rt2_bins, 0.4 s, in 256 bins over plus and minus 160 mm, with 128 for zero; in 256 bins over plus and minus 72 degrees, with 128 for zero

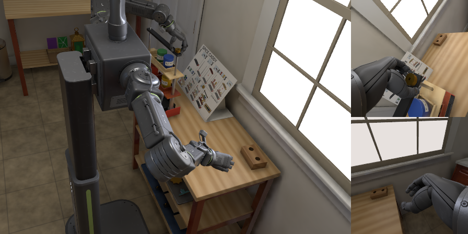R 370 -330 303, 46 54 -71, 77 -64 0, 24, tips 13 21 104, 18 58 106, 3 58 105, -11 58 103, -23 60 91. L 452 310 418, -2 0 -100, -93 37 2, 37, tips 12 -15 105, 18 -64 106, 3 -65 106, -11 -64 102, -23 -65 91. Base. Camera -264 -1059 1240, 38 68 -63, 91 -40 11

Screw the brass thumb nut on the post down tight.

0 128 128 128 128 128 128 179 128 128 128 128 128 128 128 128 128 128 128 128 128 128 128 128 128 129 127 127 184 137 128 128 128 128 128 128 128 128 128 128 128 128 128 128 128 128 128 128
